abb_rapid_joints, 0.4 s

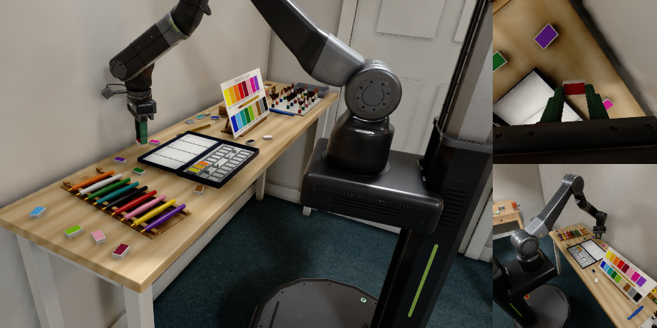R joints -4 63 64 0 52 -45, 683 -22 53, 1 0 -100, 75 -66 0, 31. Torso joints 480. Base. Camera 98 857 497, 24 -86 -45, -95 -31 7
MoveAbsJ [-4.0,63.3,64.5,0.0,51.8,-44.6], vmax, fine, tool0;
g_MoveTo 30.6;
Set_torso [479.7];
Set_base [0.0,0.0,0.0];

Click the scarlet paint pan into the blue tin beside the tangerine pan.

MoveAbsJ [-3.6,53.9,82.4,0.1,43.6,-58.5], vmax, fine, tool0;
g_MoveTo 0.0;
